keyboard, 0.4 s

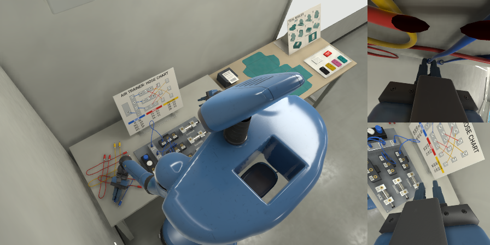R 147 1244 920, -62 74 27, -23 -50 84, 22. L -341 1564 449, -25 55 -80, 95 0 -30, 11. Base. Camera 1586, 3 85 53, 100 -4 0

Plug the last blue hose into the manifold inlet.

L> d7 r36 i2 e1 j2 x11
